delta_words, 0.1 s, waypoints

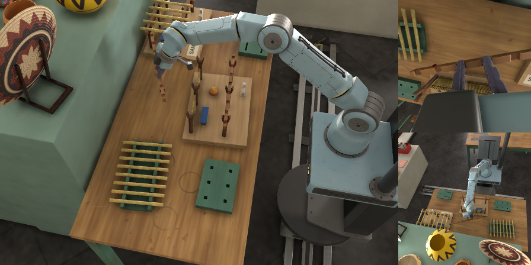R -153 1097 942, -40 91 -8, -20 0 98, 31. Base. Camera 1294, 0 85 53, 100 0 0

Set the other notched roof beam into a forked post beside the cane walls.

R right 107 up 21 near 65 cw 16 close 31 B500500500
